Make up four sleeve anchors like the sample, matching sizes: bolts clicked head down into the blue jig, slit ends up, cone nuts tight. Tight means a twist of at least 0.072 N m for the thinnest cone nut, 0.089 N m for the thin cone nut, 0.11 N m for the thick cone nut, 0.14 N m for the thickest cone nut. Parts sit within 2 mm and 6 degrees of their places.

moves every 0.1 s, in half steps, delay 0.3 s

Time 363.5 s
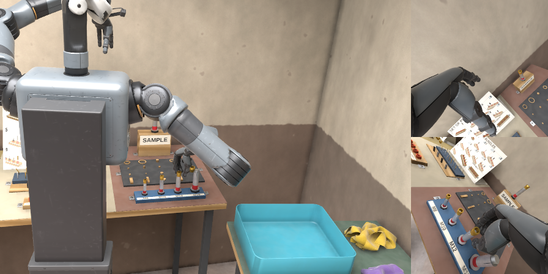C522 R494690625500600500431500572019t517530623i525569626m506564625r487540566e533631522 L407578666501600501513501401096t517513622i529394623m506393625r482393621e340554591

R483498485i500496499 L495498496
hold
hold
Ri500501500
hold
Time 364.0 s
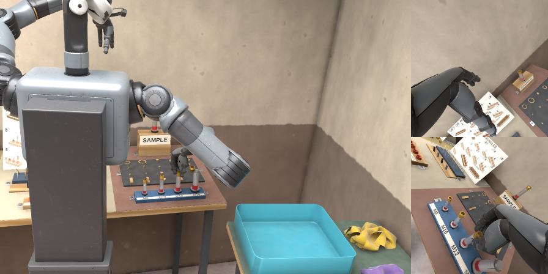C522 R490690622500600500431500572016t517530623i525562624m506564624r487540566e533632522 L407578666501600501513501401096t517513622i529394623m506393625r482393621e340554591

hold
Rt500502500m500498500
R500500497t500505500m500496500
Rm500496500
Rt500504500m500501500
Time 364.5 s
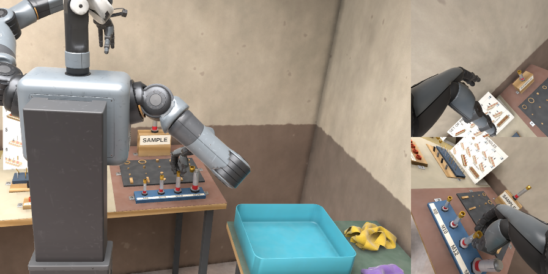C522 R490690623500600500431500572017t517530623i525563624m506564624r487540566e533632522 L408578666501600501513501401096t517513622i529394623m506393625r482393621e341554591

Rt501509497i500495499m500496498r500500499
Rt502520492i499489497m500490495r500500497
Rt502521491i499488496m500488495
Rt502518493i499490497m500490496r500500497
Rt502519493i499490497m500490496r500500497
R500498500
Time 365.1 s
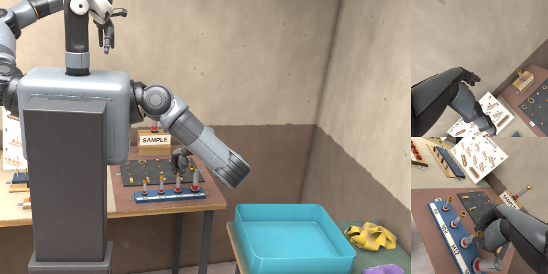C522 R490690622500600500431500572010t517535623i525562624m506561624r487540565e533632521 L408578666501600501513501401096t517513622i529394623m506393625r482393621e340554591

Rr500500497
hold
R500498500500502500500r500501497
R500498500500516500500
R500498500500530500500
R500498500500536500500r500501499
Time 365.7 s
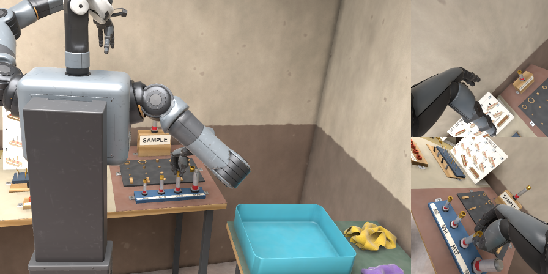C522 R490690622500600500431500572009t517535623i525561624m506561624r487540560e533632521 L408578666501600501513501401096t517513622i529394623m506393625r482393621e340554591

R500498500500536500500
R500500500500536500500t504522491i499489496m500488495r500501499
R500500500500538500500t505525490i499488496m500486494
R500500500501538498500t506528488i499487495m500485493
R497500500500536497500t507528488
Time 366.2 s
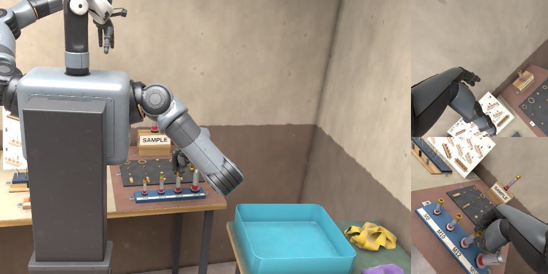C522 R490690622499600500451500587010t515535623i525561624m506561624r487542557e527637516 L408578666501600501513501401096t517513622i529394623m506393625r482393621e340554591

R497500500498536499500
R499500502500534500500t508528488
R500498500500522500500
hold
Rt510528487i499487495
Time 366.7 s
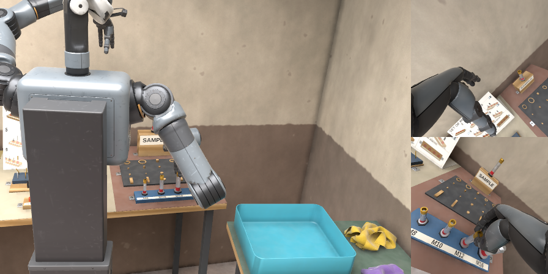C522 R490690622500600499484501599008t513535623i525560624m506560624r486543557e515646512 L408578666501600501513501401096t517513622i529394623m506393625r482393621e340554591

hold
Rt508522491i499490496m500490495
Rt502507498i500496499m500496499
Rt499499500i500501500m500501500
Rt499499500m500501500
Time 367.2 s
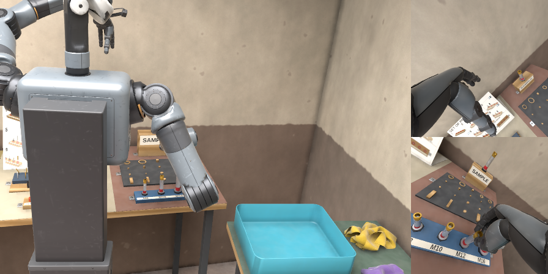C522 R490690622500600499493501600008t514535623i525560624m506560624r486543557e511648511 L408578666501600501513501401096t517513622i529394623m506393625r482393621e340554591

R500500500500502500500t500499500i500502500m500502500
Rt501498500i500502500m500502500
Rt501495500i500504500m500504500r500499502
Rt503494500i500505500m500504500r500499505
Rt503496500m500502500r500499505
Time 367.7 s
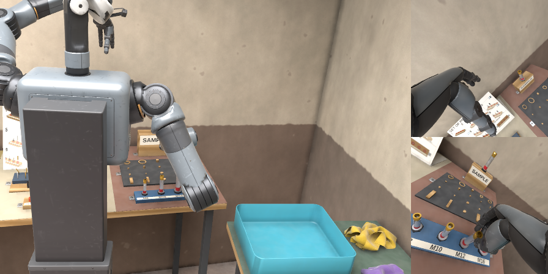C522 R490690623500600500493500600013t512533623i525562624m506562624r486543557e511648511 L408578666501600501513501401096t517513622i529394623m506393625r482393621e340554591

Ri500500501r500499506
Ri500498500r500499505
Ri500498500r500499504
hold
Rr500500501
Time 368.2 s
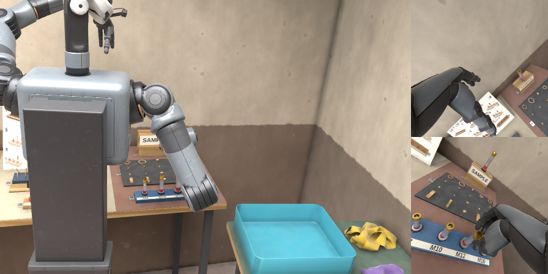C522 R490690623500600500494500600023t516527623i525568625m506566625r487541562e511648511 L408578666501600501513501401096t517513622i529394623m506393625r482393621e340554591

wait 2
R502486501500490500500t501496500i500505500m500505500
R502472507500480500500
R507468528500472500500
R512472548500466500500
R515486563500464500500
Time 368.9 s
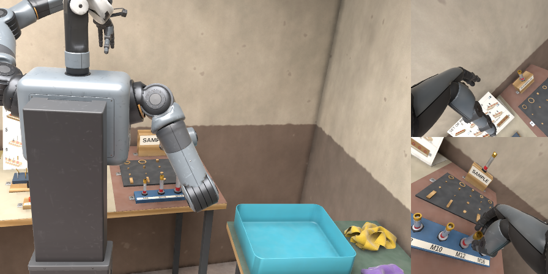C522 R490689623500600500491500600024t516526623i525567625m506567624r487540566e513648511 L408578666501600501513501401096t517513622i529394623m506393625r482393621e340554591

R518502570500464500500
R519512571500464500500
R518518570502466501500
R517524567502466501500
R516528566500464500500e501492583
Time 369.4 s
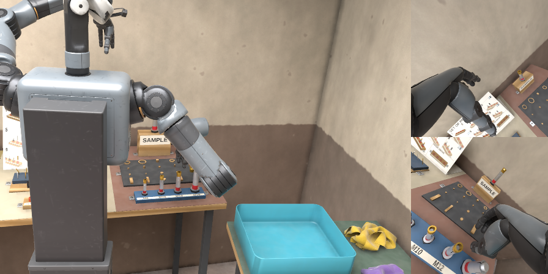C522 R493684636500600499461501592031t517523623i526571625m506571625r487540566e525642528 L408578666501600501513501401096t517513622i529394623m506393625r482393621e340554591

R516530566500464500500
R516532566500466500500
R517532565500466500500
R515534563502464501500
R515534561502464501500
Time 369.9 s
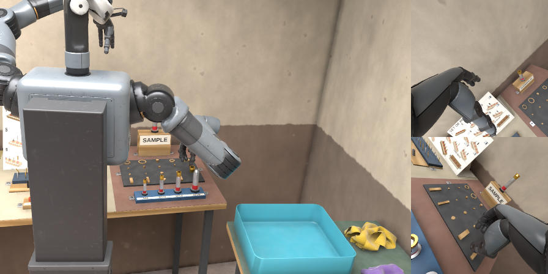C522 R498691655500600499432501574031t517523623i526571625m506571625r487540566e528639551 L408578666501600501513501401096t517513622i529394623m506393625r482393621e340554591

R512534554501466498500
R511528543501468498500
R507520530501474498500
R505510516501486498500
hold
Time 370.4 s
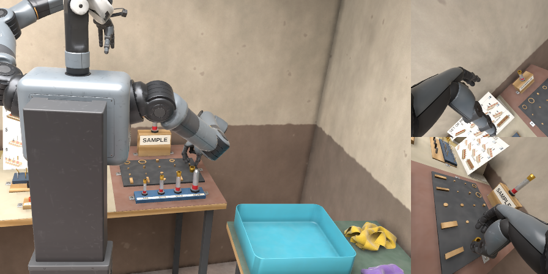C522 R502700672499600500412500547031t517523623i526571625m506571625r487540566e518635577 L408578666501600501513501401096t517513622i529394623m506393625r482393621e340554591

hold
R501500498500500500500
R501500498
hold
R500502500
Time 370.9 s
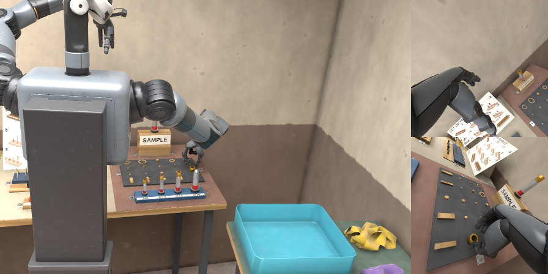C522 R503703676500600500407500536031t517523623i526571625m506571625r487540566e512632587 L408578666501600501513501401096t517513622i529394623m506393625r482393621e340554591

R500516500
R500532500
R500532500
R498524499
R500512500
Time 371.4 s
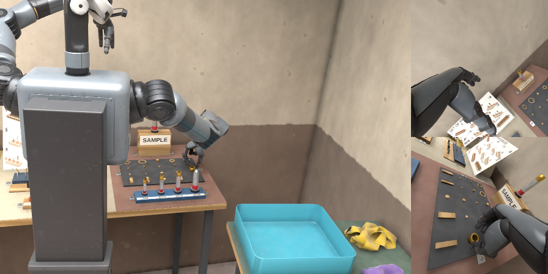C522 R503704676500600500407500536031t517523623i526571625m506571625r487540566e511632588 L408578666501600501513501401096t517513622i529394623m506393625r482393621e340554591

hold
hold
Rt500502500i500497500m500497500
Rt500504500i500495500m500495500
Rm500495500
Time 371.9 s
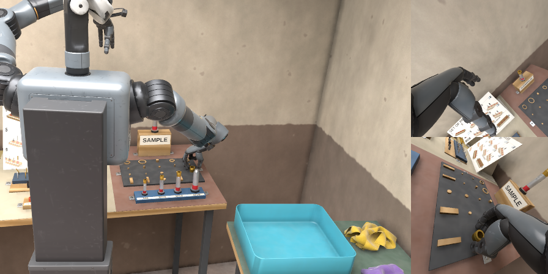C522 R503710676500600500407500536031t517523623i526571625m506571625r487540566e508632590 L408578666501600501513501401096t517513622i529394623m506393625r482393621e340554591

Rt500503500i500495500m500495500
Rt500503500i500495500m500495500
Ri500495500m500495500
Rt500498501i500495500m500499500
Rt500502499i500499499m500499499
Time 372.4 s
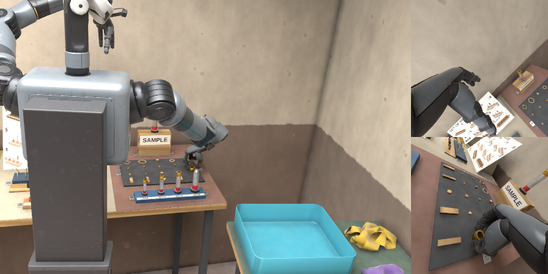C522 R503710676500600500407500536022t517527623i525566625m506566625r487540566e508632590 L408578666501600501513501401096t517513622i529394623m506393625r482393621e340554591

Rt500507499i500498499m500498499r500500498
Rt501509498m500497499r500500497
R500498500t500506499
R500486500t500506499i500497500m500496499r500500497
R500472497i500497499r500500497
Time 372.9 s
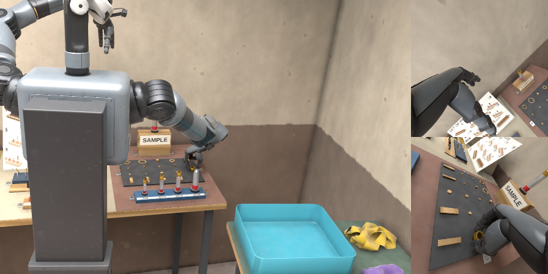C522 R503710676500600500407500536019t517527623i525562624m506563624r487540566e508632590 L408578666501600501513501401096t517513622i529394623m506393625r482393621e340554591

R502452487
R506434472r500500497
R508430449t501507498m500496498
R508434429t501508498i500497499m500495498r500501498
R510442416t501509498i500496499r500501498
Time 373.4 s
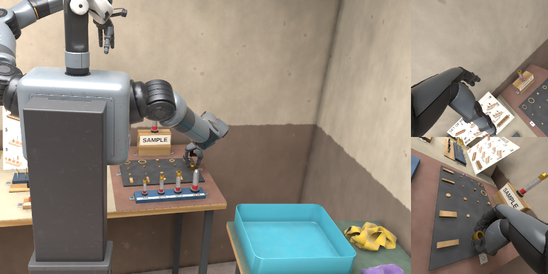C522 R503704675500600500407500536018t517528624i525562624m506563625r487540561e513633586 L408579666501600501513501401096t517513622i529394623m506393625r482393621e340554591

R512452410
R512462407r500501498
R513468405
R512474410
R511480418
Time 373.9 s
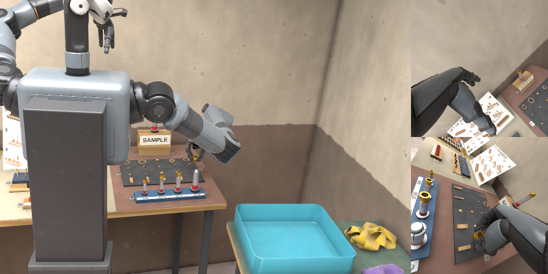C522 R506687656501600500407500536017t517529623i525562624m506563625r487541558e530633562 L408578666501600501513501401096t517513622i529394623m506393625r482393621e341554591

R508488436
R508496456e509486457
R505500476
hold
hold
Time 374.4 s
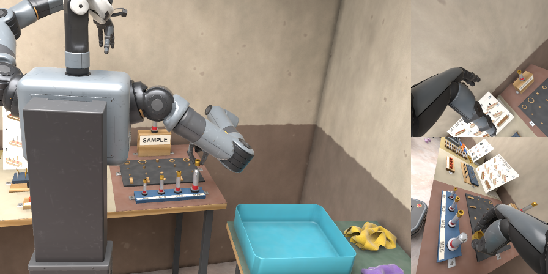C522 R508681634500600500407500536017t517529623i525562624m506563625r487542557e537628539 L408578666501600501513501401096t517513622i529394623m506393625r482393621e340554591

hold
R494502491
R490504483
R494506488
R498508496
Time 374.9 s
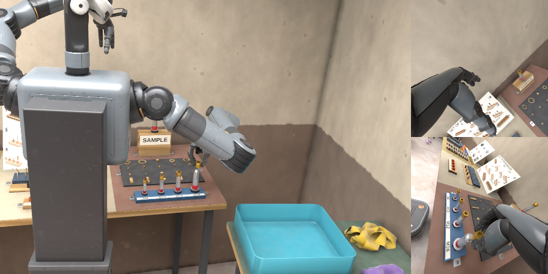C522 R509681630500600500407500536017t517529623i525562624m506563625r487542557e538627537 L408578666501600501513501401096t517513622i529394623m506393625r482393621e340554591

R500510500
R500510500502502501500
R500506500502516501500
R498500499500532500500
R498500499500538500500
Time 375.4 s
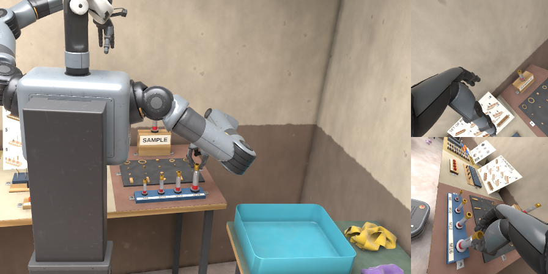C522 R507683628500600500407500536017t517529623i525562624m506563625r487542557e537628535 L408578666501600501513501401096t517513622i529394623m506393625r482393621e340554591

R500502500500538500500
R500500500500538500500
R500500500500536500500
R500498500500524500500
R500494500
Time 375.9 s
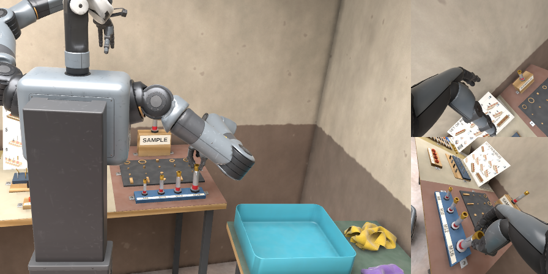C522 R507684628499600500417499556017t517529623i525561624m506563625r487542557e536629528 L408578666501600501513501401096t517513622i529394623m506393625r482393621e340554591

R500494500
hold
hold
hold
R503498500t501504499i500499500m500497499
